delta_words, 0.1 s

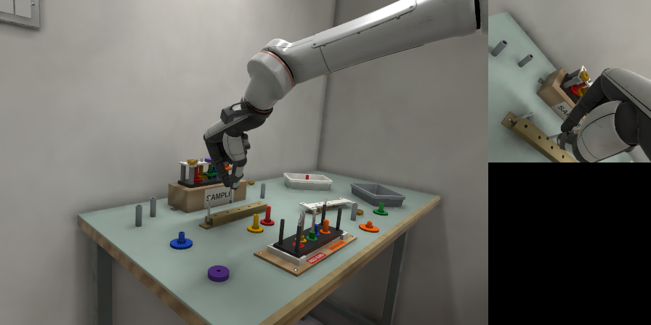R -21 163 688, 15 95 27, -73 -8 68, 0, tips 21 55 176, 23 76 178, 9 63 90, -14 60 80, -31 59 73. Base. Camera 1065, 1 17 99, 100 -7 0

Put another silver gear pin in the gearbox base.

R right 28 up 18 near 14 ccw 1t501511496i502490497m500500499r499502499l501500500 B500500500
